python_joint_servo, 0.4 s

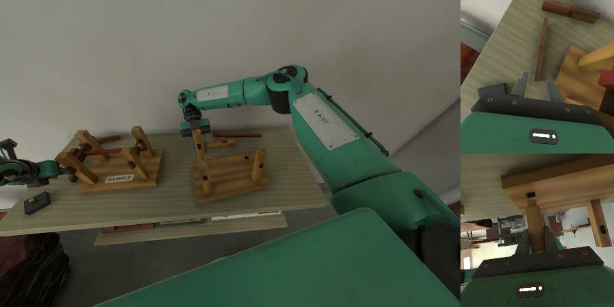R joints 97 8 -117 63 -30 107 51, 544 -31 114, -82 2 -57, -3 -100 1, 28. L joints 86 76 -97 104 -116 53 43, 634 488 62, 54 4 -84, 9 -100 0, 40. Torso joints 558. Base. Camera 131 -21 547, 64 -20 -74, -30 -96 0
right.servo_j([1.685, 0.147, -2.043, 1.091, -0.521, 1.867, 0.882])
right.gripper.move(0.028)
left.servo_j([1.507, 1.322, -1.701, 1.812, -2.020, 0.924, 0.748])
left.gripper.move(0.040)
torso.move(0.558)
base.move(0.000, 0.000, 0.000)

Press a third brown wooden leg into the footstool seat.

right.servo_j([1.651, 0.137, -2.052, 1.071, -0.545, 1.854, 0.861])
right.gripper.move(0.001)
